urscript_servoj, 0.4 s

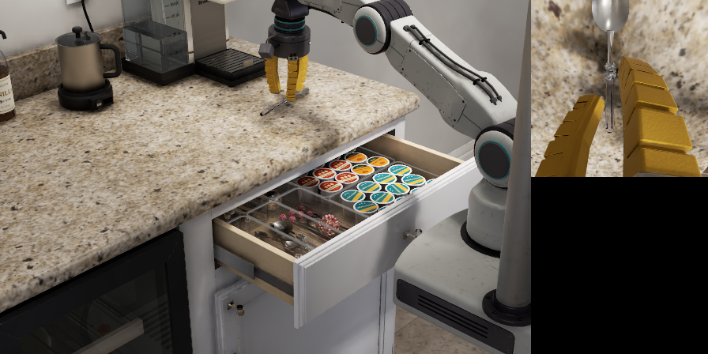R joints 7 60 32 84 57, 648 -69 197, 7 -1 -100, -90 -44 -6, 31. Torso joints 427. Camera -590 1193 916, 64 -61 -46, -70 -71 -3
servoj([0.1181, 1.0485, 0.5508, 1.4696, 1.0002])
rq_move(176)
set_torso([0.427])

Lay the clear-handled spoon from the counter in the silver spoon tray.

servoj([0.0692, 1.0552, 0.5253, 1.5627, 1.2065])
rq_move(181)
